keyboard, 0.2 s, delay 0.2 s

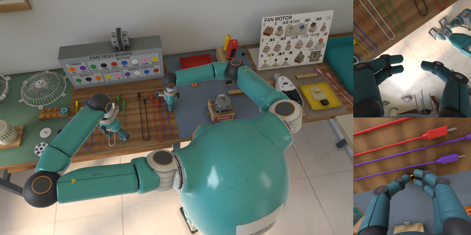R -40 1050 705, -1 100 2, 1 -2 100, 6, tips 0 -13 146, 12 11 147, -12 11 147. L -258 866 438, 1 100 -1, 90 -1 -44, 32, tips 0 25 130, 12 -24 131, -12 -24 131. Base. Camera 1068, -1 85 52, 100 1 0

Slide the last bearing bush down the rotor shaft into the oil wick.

R> x6 thumb 0 1 1 index 0 -2 0 middle 0 -1 1
